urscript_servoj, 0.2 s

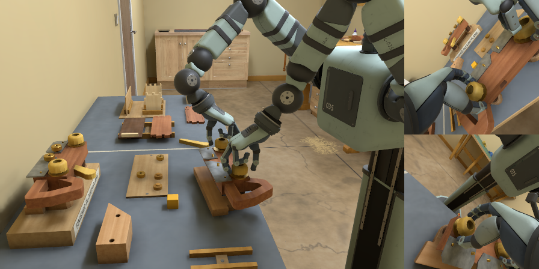R joints 135 4 15 97 -8 -73 -145, 404 -126 970, 0 0 -100, -96 26 0, 48, tips 12 9 104, 20 69 105, 6 70 105, -9 34 55. L joints 147 -4 47 134 41 13 30, 401 30 966, 0 0 -100, -100 9 0, 48, tips 12 -9 104, 20 -69 105, 5 -70 105, -8 -34 55. Torso joints 725. Base. Camera 675 746 1357, -22 -90 -37, -97 24 0
servoj([2.3610, 0.0722, 0.2677, 1.6950, -0.1415, -1.2690, -2.5357]) # right
rq_move(103) # right
set_thumb([0.012, 0.009, 0.104]) # right
set_index([0.020, 0.069, 0.105]) # right
set_middle([0.006, 0.070, 0.105]) # right
set_ring([-0.009, 0.034, 0.055]) # right
servoj([2.5693, -0.0645, 0.8284, 2.3334, 0.7096, 0.2350, 0.5176]) # left
rq_move(104) # left
set_thumb([0.012, -0.009, 0.104]) # left
set_index([0.020, -0.069, 0.105]) # left
set_middle([0.005, -0.070, 0.105]) # left
set_ring([-0.008, -0.034, 0.055]) # left
set_torso([0.725])
set_base([0.000, 0.000, 0.0000])

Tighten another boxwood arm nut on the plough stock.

servoj([2.3846, -0.1454, 0.1622, 1.6606, -0.2417, -1.3435, -2.8195]) # right
rq_move(121) # right
set_thumb([0.012, 0.013, 0.104]) # right
set_index([0.020, 0.065, 0.105]) # right
set_middle([0.006, 0.066, 0.105]) # right
servoj([2.5839, -0.2205, 0.9072, 2.2325, 0.8854, -0.0176, 0.9609]) # left
rq_move(123) # left
set_thumb([0.012, -0.013, 0.104]) # left
set_index([0.020, -0.065, 0.105]) # left
set_middle([0.005, -0.066, 0.105]) # left
set_ring([-0.008, -0.033, 0.055]) # left
